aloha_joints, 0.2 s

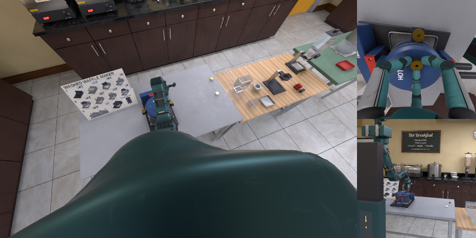R joints 5 30 72 -9 -69 -165, 590 -60 171, -9 3 -100, -94 34 9, 26, tips 0 -21 152, 18 11 152, -19 11 153. Torso joints 828. Base. Camera 88 -18 901, 41 -13 -90, -30 -95 0
[0.093, 0.531, 1.254, -0.157, -1.202, -2.872, 0.18, 0.000, -0.021, 0.152, 0.018, 0.011, 0.152, -0.019, 0.011, 0.153, 0.828, 0.000, 0.000, 0.000]

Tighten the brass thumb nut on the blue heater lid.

[0.061, 0.561, 1.198, -0.368, -1.291, -2.450, 0.06, 0.000, -0.012, 0.148, 0.007, 0.005, 0.146, -0.006, 0.004, 0.147, 0.828, 0.000, 0.000, 0.000]
